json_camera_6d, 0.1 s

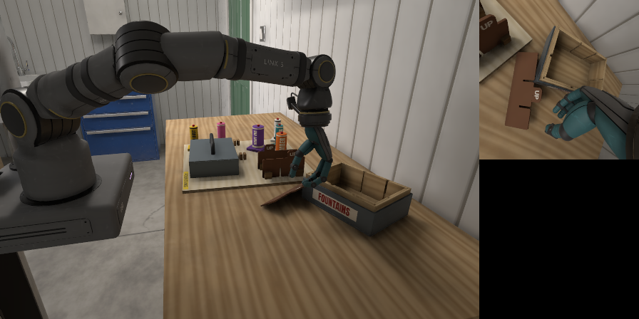R 131 38 625, -55 82 17, 84 53 14, 22, tips 13 22 105, 18 57 105, 3 57 105. Base. Camera 370, -1 -92 -39
{"arm": {"position": [0.131, 0.038, 0.625], "rotation": [-0.028, -0.219, 0.975, 0.835, 0.531, 0.143], "gripper": 0.022, "thumb": [0.013, 0.022, 0.105], "index": [0.018, 0.057, 0.105], "middle": [0.003, 0.057, 0.105]}, "base": [0.000, 0.000, 0.000]}

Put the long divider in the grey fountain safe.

{"arm": {"position": [0.139, 0.047, 0.630], "rotation": [0.352, -0.306, 0.885, 0.709, 0.705, -0.038], "gripper": 0.022, "thumb": [0.013, 0.022, 0.105], "index": [0.018, 0.056, 0.105], "middle": [0.003, 0.057, 0.105]}, "base": [0.000, 0.000, 0.000]}
